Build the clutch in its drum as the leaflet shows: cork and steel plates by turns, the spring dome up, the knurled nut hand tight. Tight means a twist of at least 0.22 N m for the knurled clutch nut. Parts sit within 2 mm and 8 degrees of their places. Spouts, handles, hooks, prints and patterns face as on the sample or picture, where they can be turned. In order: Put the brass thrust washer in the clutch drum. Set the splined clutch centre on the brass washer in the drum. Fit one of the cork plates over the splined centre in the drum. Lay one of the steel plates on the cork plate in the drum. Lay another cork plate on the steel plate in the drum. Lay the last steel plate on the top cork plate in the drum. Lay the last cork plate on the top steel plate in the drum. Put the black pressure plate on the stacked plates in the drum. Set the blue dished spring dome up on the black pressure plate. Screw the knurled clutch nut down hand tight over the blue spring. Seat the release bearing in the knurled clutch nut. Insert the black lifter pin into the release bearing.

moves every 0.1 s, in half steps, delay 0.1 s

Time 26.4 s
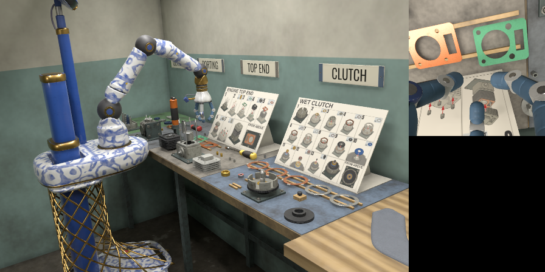C516 R488612754500600500517500599036t500474647i522513647m478513647e429512712

B501512502
B500505501
hold
hold
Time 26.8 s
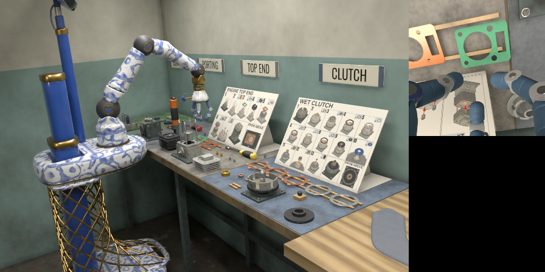C516 R485612758500600500516500599036t500474647i522513647m478513647e427512715

hold
R500500506
R500502515
R499506535
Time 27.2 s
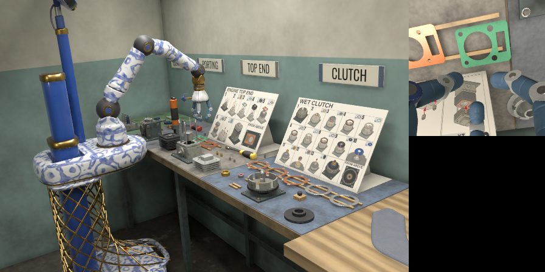C516 R485612759500600500516500599036t500474647i522513647m478513647e427513716

R501508558
R509514576
R518520588
R529526590
